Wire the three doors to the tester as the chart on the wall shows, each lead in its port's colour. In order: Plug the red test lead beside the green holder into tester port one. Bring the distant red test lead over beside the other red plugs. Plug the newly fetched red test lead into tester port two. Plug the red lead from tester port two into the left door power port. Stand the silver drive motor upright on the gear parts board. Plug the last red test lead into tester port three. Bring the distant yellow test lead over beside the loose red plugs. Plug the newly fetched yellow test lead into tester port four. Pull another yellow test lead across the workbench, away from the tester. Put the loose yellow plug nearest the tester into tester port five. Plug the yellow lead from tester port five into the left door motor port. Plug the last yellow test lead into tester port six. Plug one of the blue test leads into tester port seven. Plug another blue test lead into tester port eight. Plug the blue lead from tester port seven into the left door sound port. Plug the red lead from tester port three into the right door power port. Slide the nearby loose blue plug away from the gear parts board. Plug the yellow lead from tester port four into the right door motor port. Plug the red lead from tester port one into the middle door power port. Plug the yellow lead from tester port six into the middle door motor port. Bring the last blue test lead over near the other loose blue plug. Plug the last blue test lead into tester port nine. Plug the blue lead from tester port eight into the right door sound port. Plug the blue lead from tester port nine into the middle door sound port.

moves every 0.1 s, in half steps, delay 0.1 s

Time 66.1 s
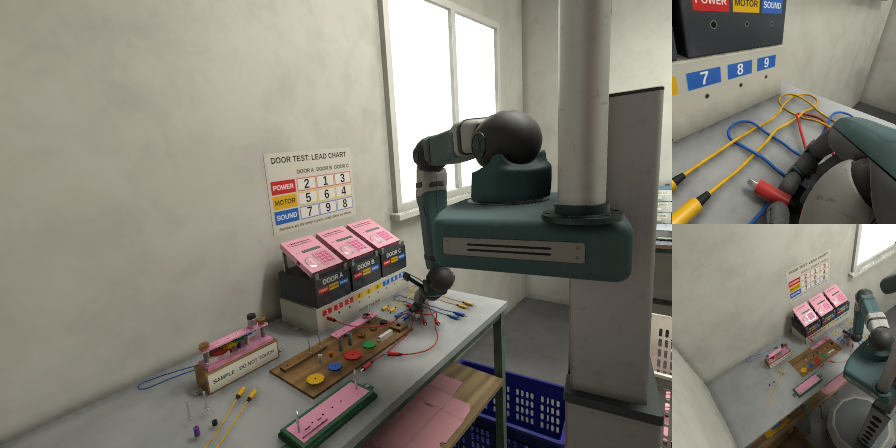C510 R556632539451583527547499588005t518532606i518560607m507543569e570502502

Ri499505501m500500504
Rt500498501m499501507
R498502501m499501507
R496504501m499502506
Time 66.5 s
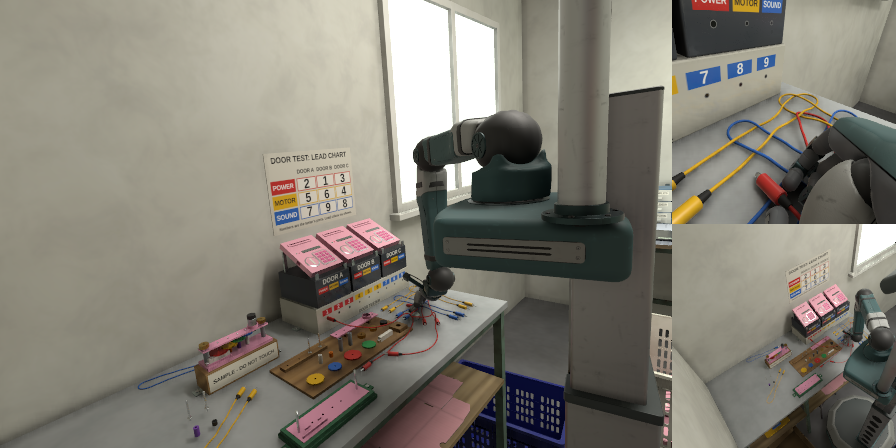C510 R556632539451583527547499588009t518530606i517565608m506543576e570502502

Rt500499500
R496506501m500501502
Rt500501500i500499500m500500499
Rt500503499i501497499m501500497
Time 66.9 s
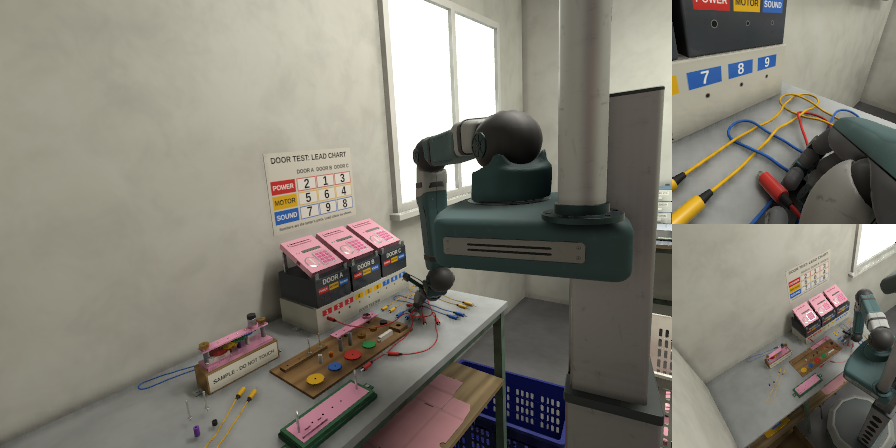C510 R556632539451583528547499588010t518530606i517565608m506544577e570502502

Rt500506498i501494498m500499497
Rm500499497
R497504500m500500497
Rt500502500i500497499m500500497
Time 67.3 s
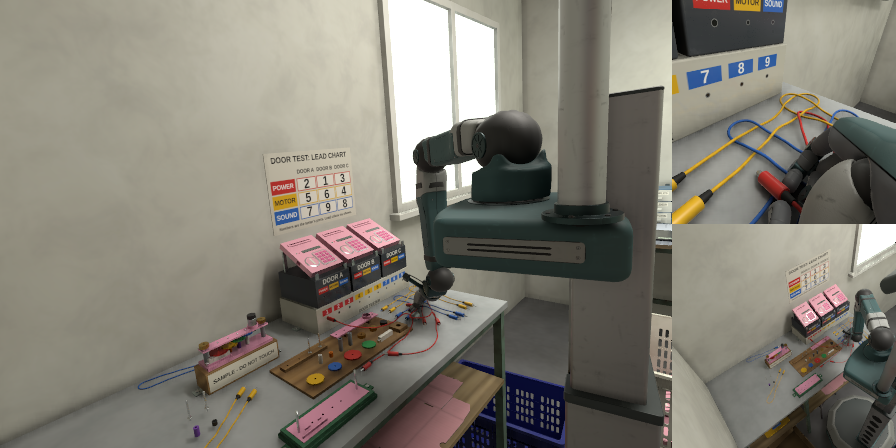C510 R556632540451583527547499588002t518535604i518561606m506543573e570503502

Rt500502500m500500497
Rt500502500i500497499m500500497
Rt500503499i500496499m500500497
Rm500500497
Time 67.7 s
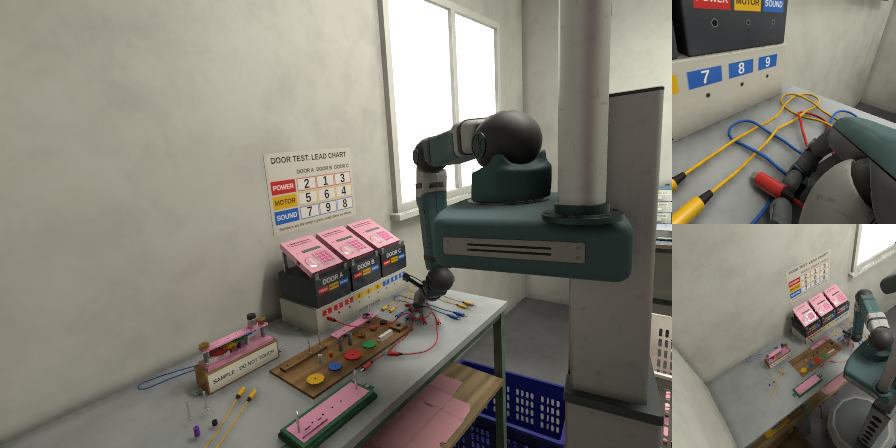C510 R556632540451583527547499588000t518537604i518559606m506544570e570503502

Rm500500497
Rt500503499i500497499m500500497
Rm500500497
Ri500496499m500500497
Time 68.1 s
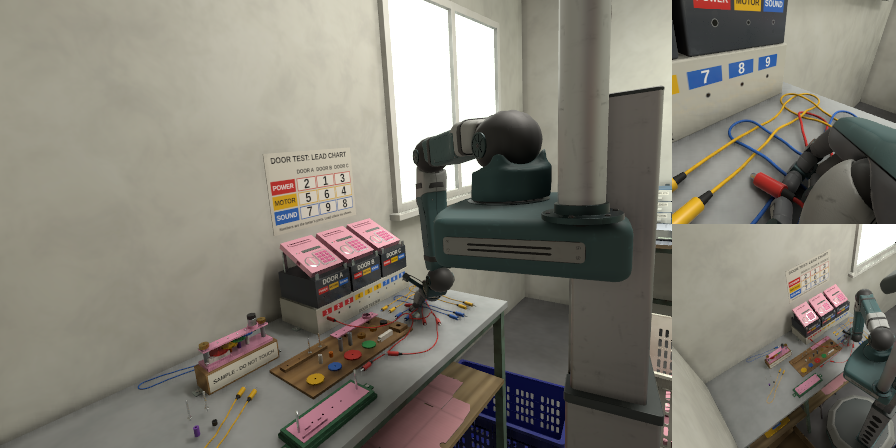C510 R556632540451583527547499588000t518538604i518559606m506544566e570503502

Rm500500497
hold
Rm501501498
Rt500503499
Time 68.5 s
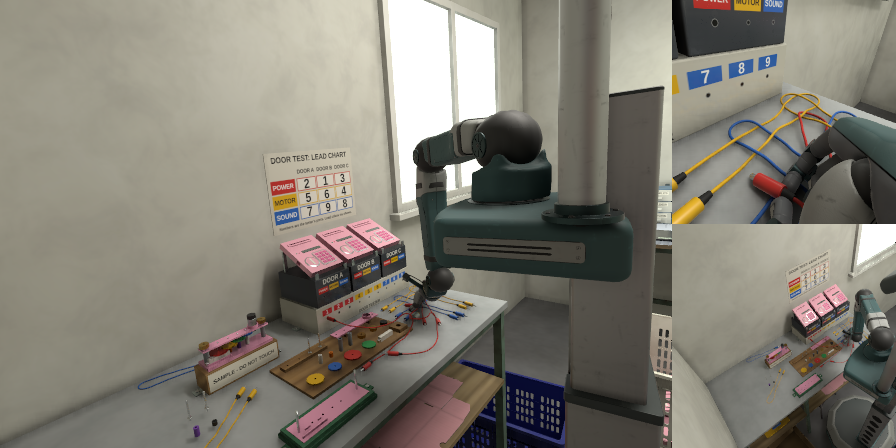C510 R556632540451583528547499588000t518538604i518558606m506545564e570503502

hold
hold
Rt500499500i500499500m500499504
Rt500494502i500504501m499500506
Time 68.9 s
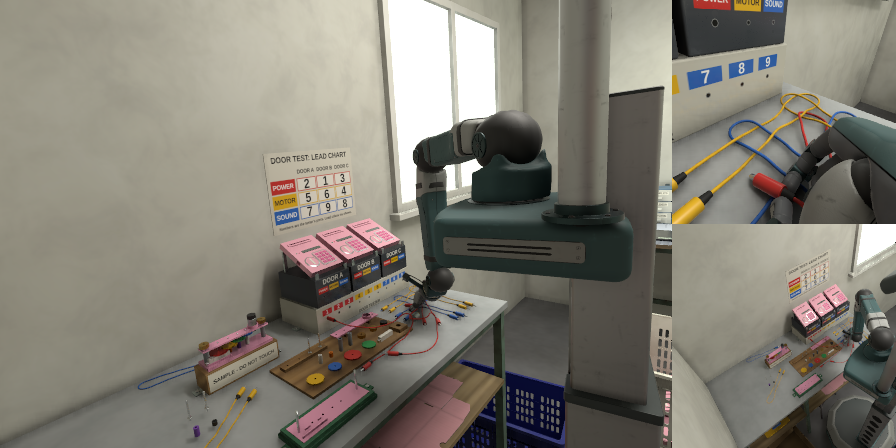C510 R556632540451583528547499588000t518538605i518559606m507545564e570503502

Rt499492503i499505501m499498508
Rt499493503i499505501m499499509
Rt499494502i499504502m500500508
R496504501t499495501i499503501
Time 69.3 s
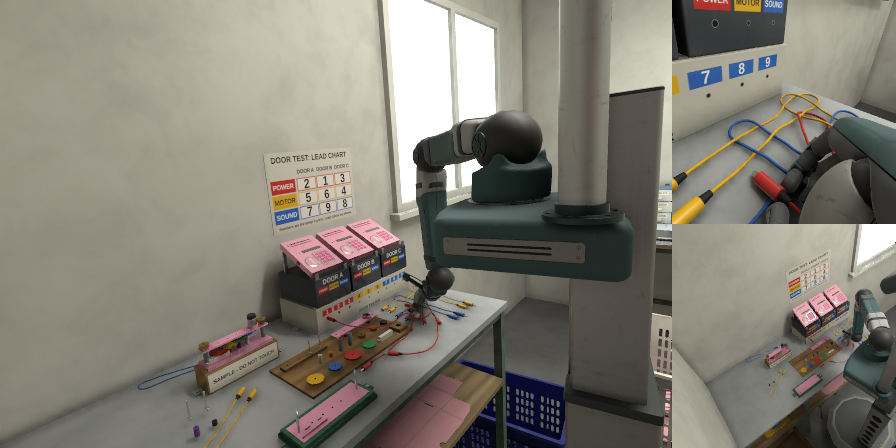C510 R555632540451583527547499588006t518532606i518563607m506543574e570502502

R494504502t499495501m500501503
R493504504500498500500
R491504505m500501500
R491504505t499502500i500498500m500500498
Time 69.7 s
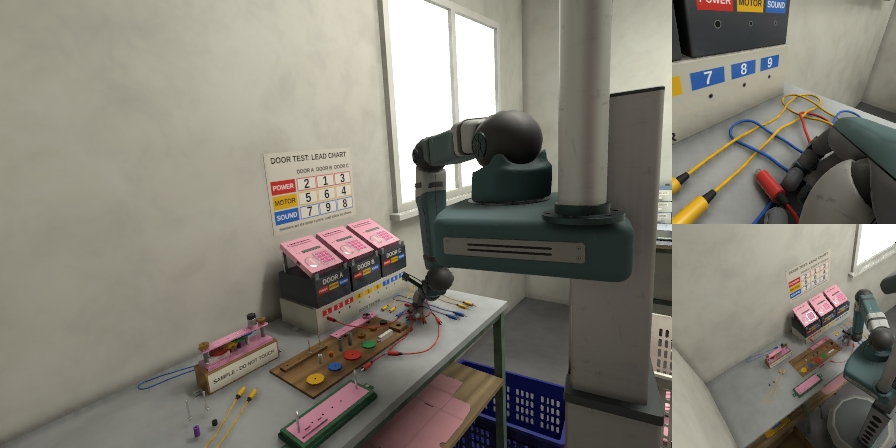C510 R555632540451583527546499589011t518529606i518565608m506544577e569502502

R491504505t500505499i501495498m500499497
R493504504500498500500t500506499i501494498m500499497
Rm500500497
Rt500501500i500498500m500500497
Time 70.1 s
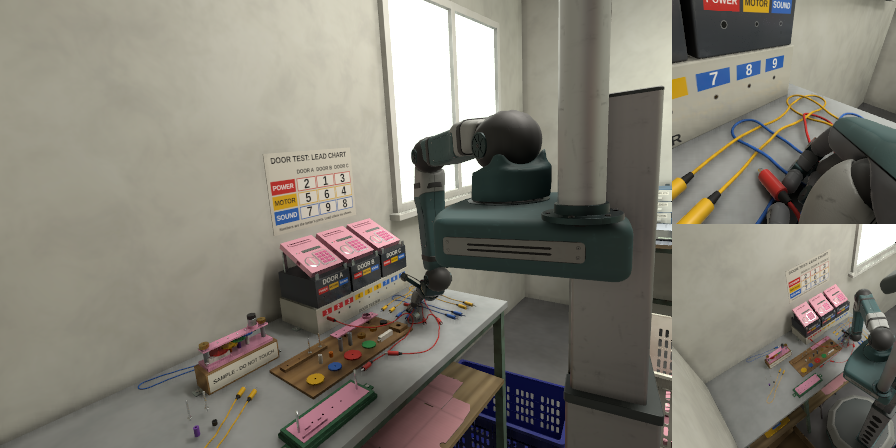C510 R554632541450583527546498589003t518534605i518560606m506543573e569503502

Rt500498501i500502501m500500497
Ri500501501m500500497
Rt500499501i500500501
Rt499502500i500497500
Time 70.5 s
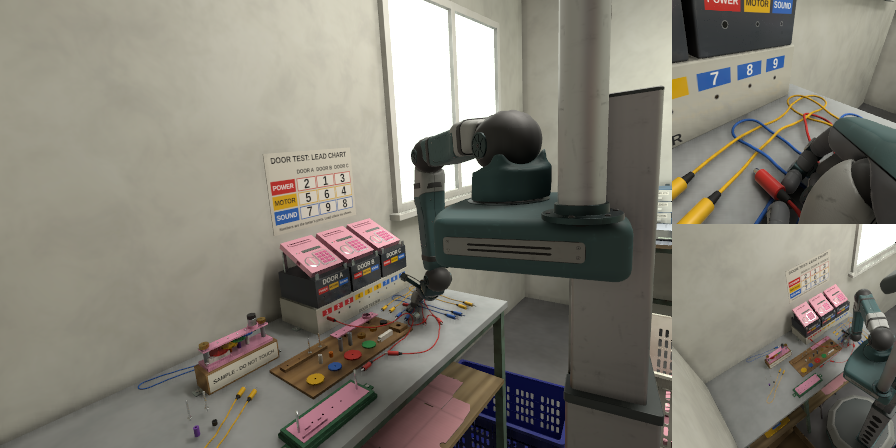C510 R554632541450583527545498589004t519533605i518560607m506544569e569503502

Rt500504499i501496499m500500497
Rt500505498i501495498
Rm500500497
Rt500503499i500497499m500500497
